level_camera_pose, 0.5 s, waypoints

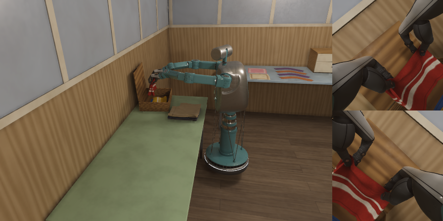R -157 793 2444, -47 88 1, -88 -47 5, 0, tips 13 35 124, 21 48 125, 9 52 125. L -171 793 2317, -43 88 21, 82 48 -31, 0, tips 16 -37 125, 22 -51 126, 4 -51 123. Base. Camera 1040, -1 43 90, 100 3 0
R461698861453588501412453505000t500500500i500500500m500500500 L457698829457588521582548469000t500500500i500500500m500500500 B500500500

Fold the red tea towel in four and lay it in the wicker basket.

R455706862443582502418443504000t507539480i497475486m496488493 L451706830448583522577556470000t504461479i496528484m501507496
